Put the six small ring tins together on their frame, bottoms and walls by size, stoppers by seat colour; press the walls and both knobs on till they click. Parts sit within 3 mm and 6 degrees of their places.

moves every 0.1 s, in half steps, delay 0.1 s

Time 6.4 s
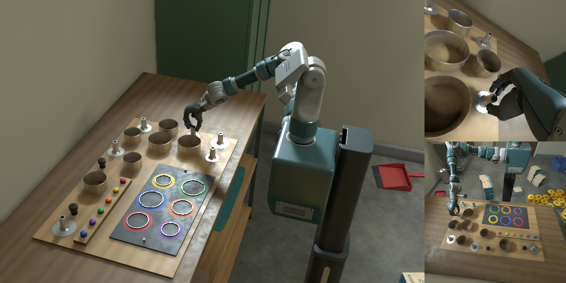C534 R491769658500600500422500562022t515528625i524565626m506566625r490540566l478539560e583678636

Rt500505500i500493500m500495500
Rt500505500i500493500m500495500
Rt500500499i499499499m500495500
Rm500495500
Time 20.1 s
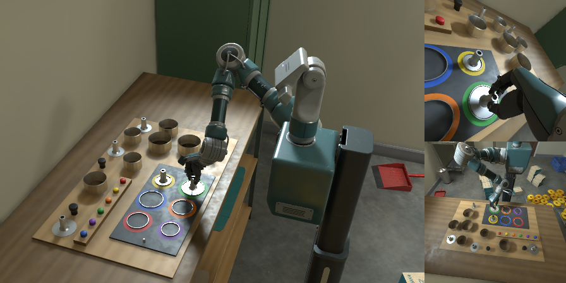C534 R495768574499600500454499589012t514532624i524559626m506557625r490543556l478542551e525672614

R503504499t500503500i500498500m500499500
Rt500499500i500501500m500501500
Rt500499500i500501500
Rt500498500i500502500m500503500
Rt500498500i500502500m500503500
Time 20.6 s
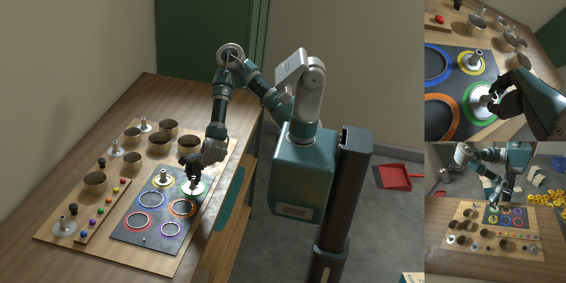C534 R495769574499600500454500589015t514530625i524561626m506559625r490543556l478542551e525673615

Rt501495500i499506500m500507501r500500501l500500501
R501496496t501490500i499511500m500512501r500498504l500498504
R500480494t501492500m500511500r500499503l500499503
R501462498r500498506l500499504
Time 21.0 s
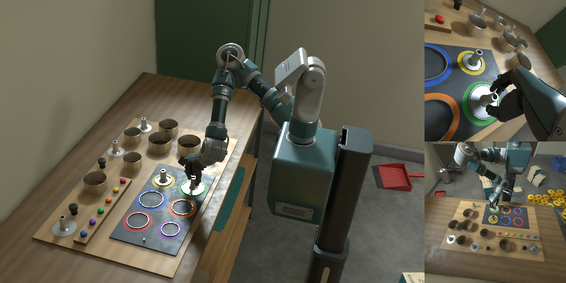C534 R495768574499600500454500589031t515523625i523569626m506568626r490542558l478541553e525672614

R506456521m501503500
R513460546r500500504l501498504
R519476573500496500500r500500502e598494556
R524492590r500500502l501499503
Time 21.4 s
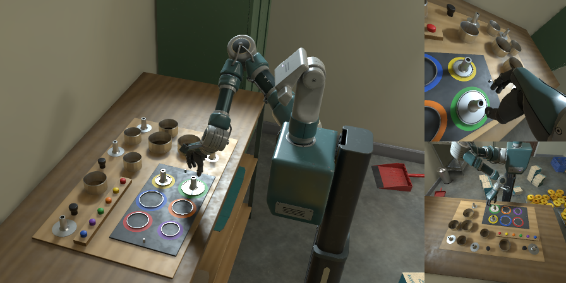C534 R496760581499600500453499588038t515520625i523573626m507573625r490541564l478539557e534666619

R528500595500496500500r500500502e618500550
R531498594503496499500e621504541
R536498591503496499500r500500501e636530541
R542502587
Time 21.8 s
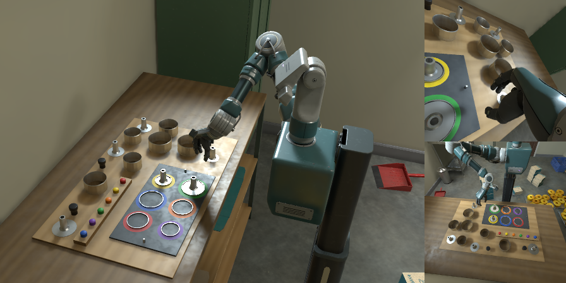C534 R504760604500600500450500587038t515520625i523573626m507573626r490541566l479539559e567669633

R540504573502498501500
R533504561502496501500
R523508545e595588505
R517514531500498500500e556544497
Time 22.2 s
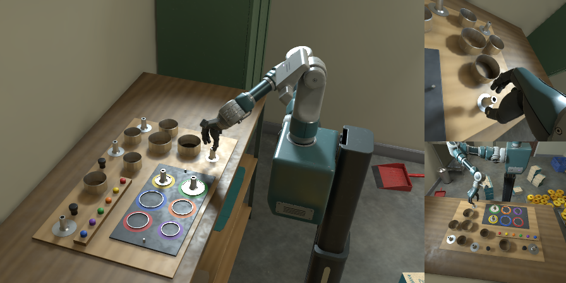C534 R510761618499600500448500586038t515520625i523573626m507573626r490541566l479539559e589682636

R512512516e527506496
hold
R501500498
hold
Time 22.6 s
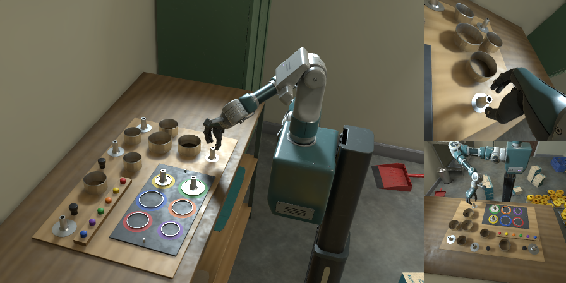C534 R512763622500600500448500585038t515520625i523573626m507573626r490541566l479539559e596688636

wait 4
R499498497
hold
hold
hold
Re504508499
Re511524499
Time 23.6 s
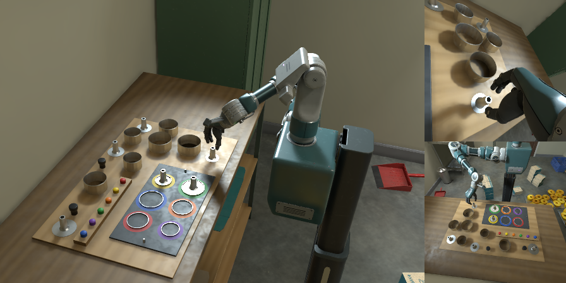C534 R512762622500600500448500585038t515520625i523573626m507573626r490541566l479539559e596688636

Re513528500
hold
R499498496e506514500
Re504514501
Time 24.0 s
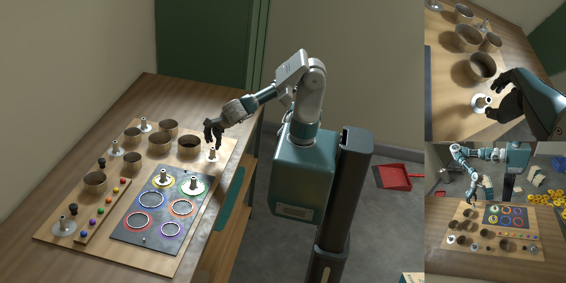C534 R512762622500600500448500585038t515520625i523573626m507573626r490541566l479539559e598693636

hold
hold
hold
hold
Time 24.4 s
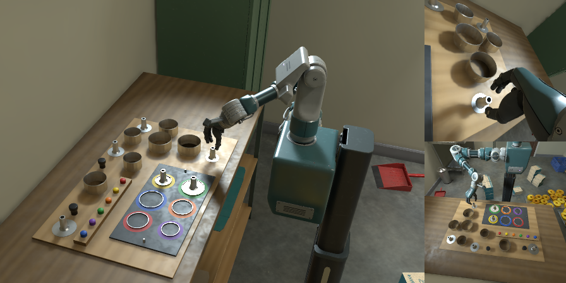C534 R512762622500600500448500585038t515520625i523573626m507573626r490541566l479539559e598696636

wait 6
Re503506499
Rt500502500i500497500m500498500e503506499
R501510496t500506500i500493500m500494500
R501526498
R501532498t500505500i500493500m500494500
R501528498t500505500i500493500m500494500
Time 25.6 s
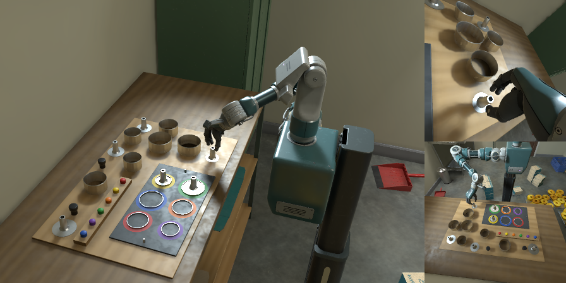C534 R512765622500600500448500585028t515524625i523567626m507568626r490541566l479539559e598697636

R501518496t500505500i500493500m500494500
Rt500505500i500493500m500494500
Rt500505500i500493500m500494500
Rt500500499i500498499m500494500
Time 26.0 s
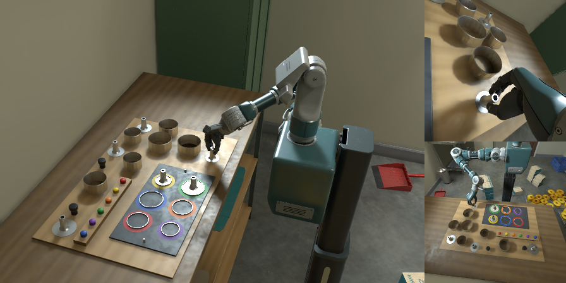C534 R512769622500600500448500585016t515529625i524560626m507561626r490541566l479539559e598700636

Rt500504499i500495498m500498499
R501500498t501510498i499494498m499498498r500500499l500500499
Rt501516496i499493498m499497497r500500497l500500497
Rt502516495i498492497m499494497l501500497
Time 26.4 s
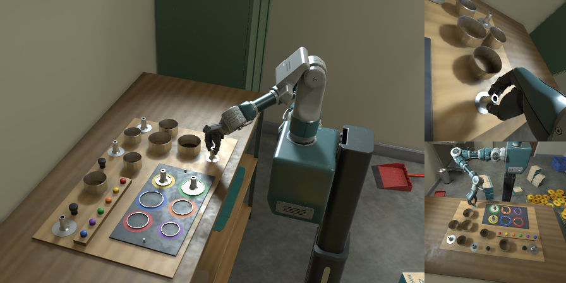C534 R512769622500600500448500585014t515529625i524557626m507559626r490541566l479539559e598700636

R499482496500498500500r500500497
R498458493t502514496r500500497l501501498e504480499
R488436477502492501500i498491497l501501498
R474426456502482501500r500500497l500500498e488518505
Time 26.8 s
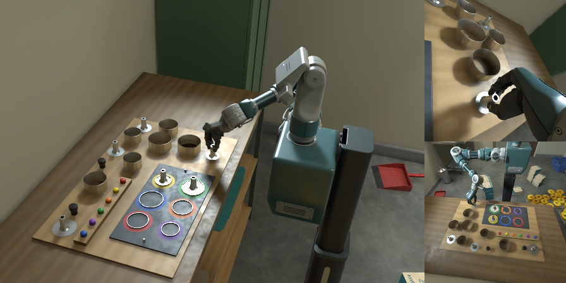C534 R512765621500600500447500585012t514531624i524557626m506559625r490540562l479539556e598698636

R461436433500472500500r500500497l500500498e461542504
R451458415500466500500e435544507
R446478405500464500500r500501497l500501498e419506512
R446486401500460500500
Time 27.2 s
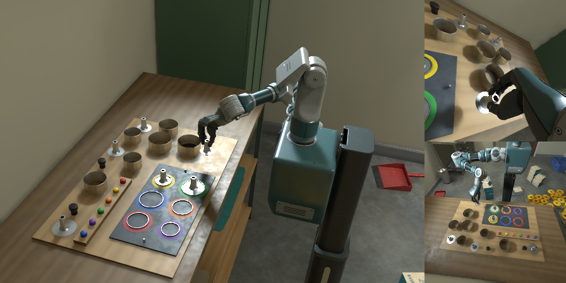C534 R504753607500600500431500573012t514531624i524557626m506559625r490540559l479540553e587707638

R442490385500456500500
R449494391500458500500t503514496r499501499l500501499
R458500401500462500500
R464498402499462502500
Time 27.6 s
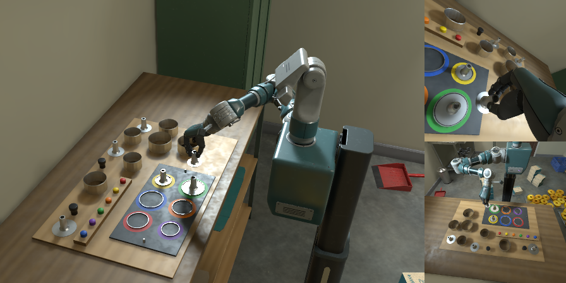C534 R493752588500600500415500552012t515531624i524557626m506559625r490541557l479541552e569710637

R467498399499462502500
R468498397499464502500
R472500397500464500500
R477500396500462500500
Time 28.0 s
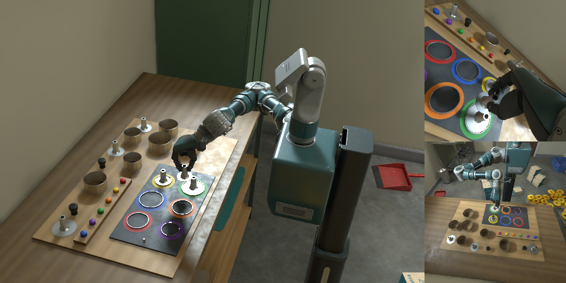C534 R486751566500600501404500526012t515531624i524557626m506558625r490542556l478541551e550716631

R479500395497462501500
R482500393497462501500
R485504395500464500500
R488512393500464500500
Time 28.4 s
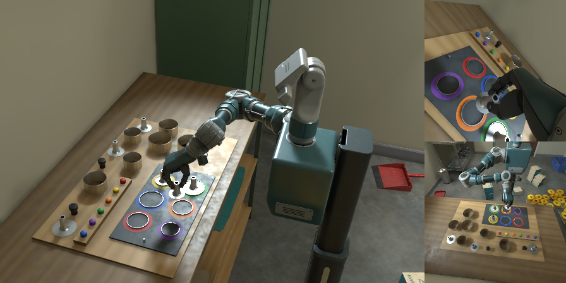C534 R481752544500600500400500498012t515531624i524557626m506558625r490542556l478541551e532720621

R489526404499466502500
R492542420497472501500
R497548449498482499500
R501544477
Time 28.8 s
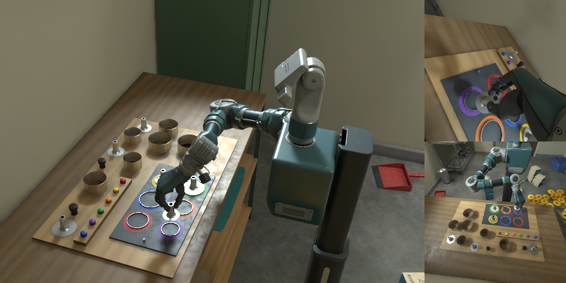C534 R478758523500600500404500473012t515531624i524557626m506558625r490542556l478541551e521724610

R502530494
R501512498
hold
R501500496
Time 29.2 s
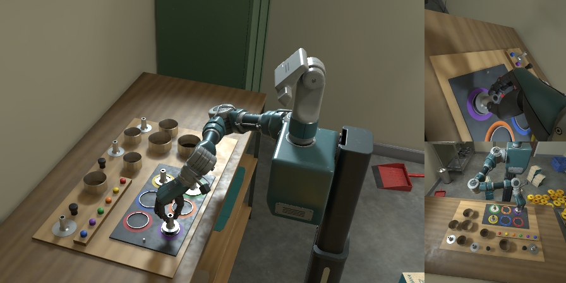C534 R478764521500600500405500470012t515531624i524557626m506558625r490542556l478541551e521727608

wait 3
R503500499
hold
hold
R503506499497500501500
R502512501
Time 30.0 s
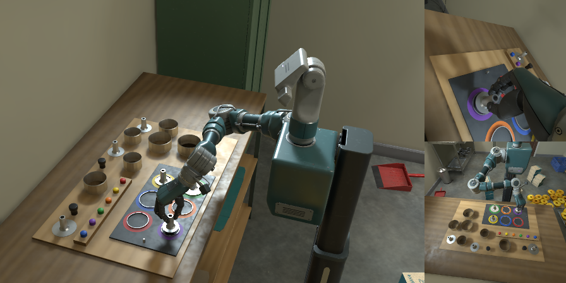C534 R478764521500600500405500470012t515531624i524557626m506558625r490542556l478541551e521728608

R500514500497500501500
R500512500
R501510498
R501508498
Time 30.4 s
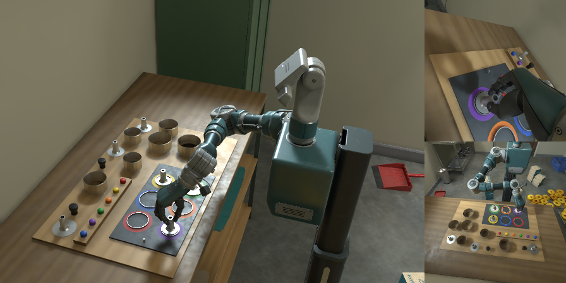C534 R478767521499600498405499470012t515531624i524557626m506558625r490542556l478541551e523729609

R501506496
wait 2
R501502498t501509498i499494498m500497499r500501499
R501504498t500503499i500498499m500499499
Rt500499500i500501500m500501500r500499500
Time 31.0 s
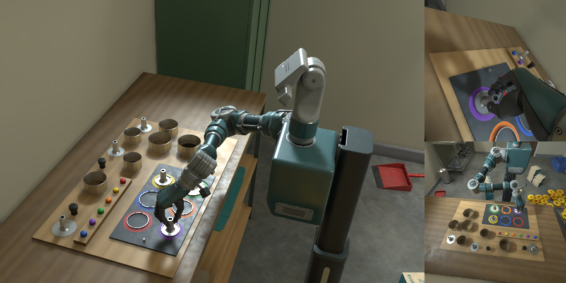C534 R478768521499600498405499470013t515530625i524557626m506558625r490542556l478541551e523730609

Rt500499500i500502500m500501500r500499500
Rt500499500i499502500m500502500
Rt500498500i500502500m500503500
Rt500495500i500507500m500506500r500500502l500499501
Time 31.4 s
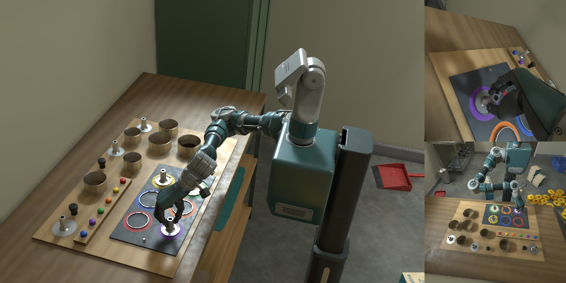C534 R478769521499600498405499470017t515528625i524560626m506560625r490541556l478541551e523730609

R503496499t500490500i500513500m500511501r500499504l501498503
R503478497t500492499i500512499m500510500r500499503l500498505
R497460497t500497500m500507500r500499506
R474456496500502500500l500500502
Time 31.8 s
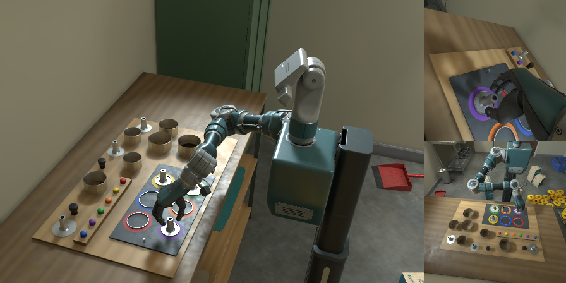C534 R478766521499600498405499470037t515520624i524572625m506571625r490540560l478539555e523729609

R448462498500506500500r500500504l501500502
R423478498502510501500r500500502
R406490497502512501500r500500502l501500502
R398498497500512500500l500500502
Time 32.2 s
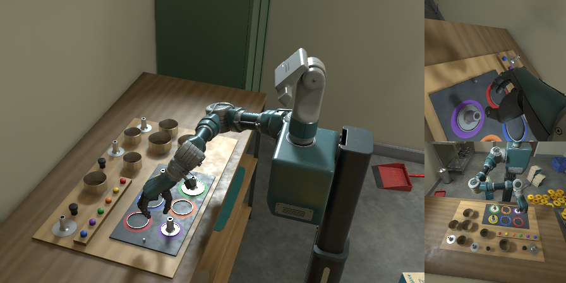C534 R465759521499600499403499475038t515520625i524573625m506573625r490540565l479539557e518724606

R398500497500512500500
R400500498502512501500
R400498498501512503500
R398500497501512503500e468494448
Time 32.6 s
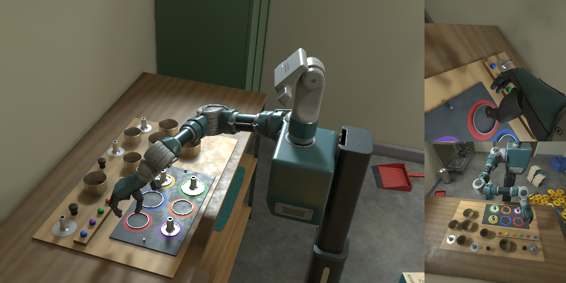C534 R442759521500600499401500484038t515520625i524573625m506573625r490540566l478539559e510721598

R398500499501512503500e466494441
R398500497500512500500e466488435
R400500498500512500500e466484428
R400500498501512503500e465482418
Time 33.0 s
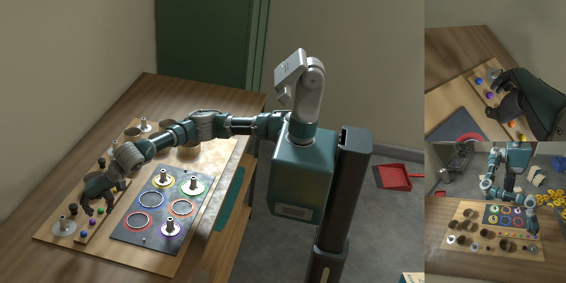C534 R420759521501600499400501493038t515520625i524573625m506573625r490540566l478539559e503719585

R402502498501512503500e466470409
R411506497501510503500e470458404
R423506497501510503500e478460397
R444508499501508503500e488476400
